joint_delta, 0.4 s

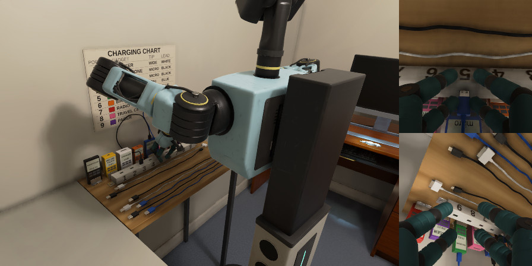R joints 108 72 -118 136 76 -56 -66, 404 -175 136, 29 28 -91, -69 73 0, 27, tips 19 -22 131, 19 22 131, -19 18 131, -19 -18 131. L joints 103 20 -127 110 65 -58 19, 466 69 45, 38 4 -93, -15 99 -2, 17, tips 19 16 131, 19 -17 131, -19 -15 131, -19 12 130. Torso joints 692. Base. Camera -322 557 579, 68 -60 -42, -65 -76 5

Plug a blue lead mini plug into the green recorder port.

R500501500501500500500501i500500500m500500500r500499500 L504503503505504497499501t500500500i500500500m499512496r500487495 B500500500
